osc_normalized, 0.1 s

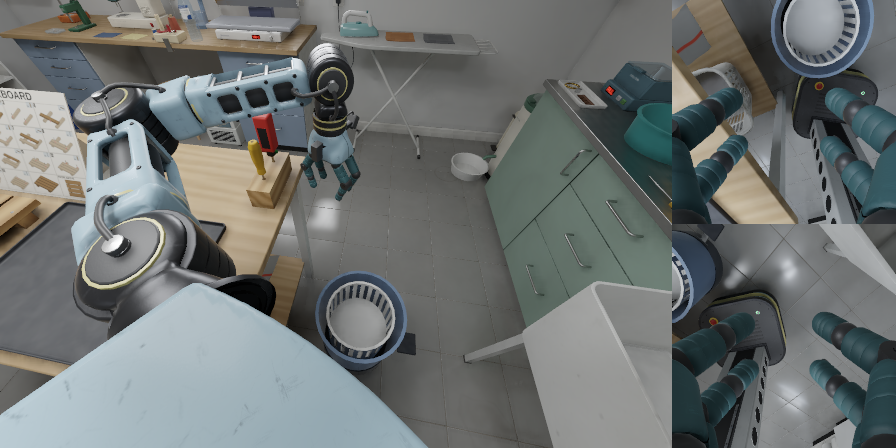R 388 -317 151, 0 0 -100, -20 -98 0, 36, tips 19 -26 131, 19 26 131, -19 26 131, -19 -26 131. L 390 347 183, 0 1 -100, 16 -99 -1, 52, tips 19 34 131, 19 -34 131, -19 -34 131, -19 34 131. Base. Head 44 52. Camera 107 53 554, 44 44 -78, 70 -71 0

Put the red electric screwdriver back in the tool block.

[0.000, 0.000, 0.000, 0.000, 0.000, 0.000, 0.36, 0.000, 0.000, 0.000, 0.000, 0.000, 0.000, 0.000, 0.000, 0.000, 0.000, 0.000, 0.000, -0.004, -0.031, -0.037, 0.000, 0.006, 0.011, 0.06, 0.000, 0.000, 0.000, 0.000, 0.000, 0.000, 0.000, 0.000, 0.000, 0.000, 0.000, 0.000, 0.000, 0.000, 0.000, 0.000, 0.000]
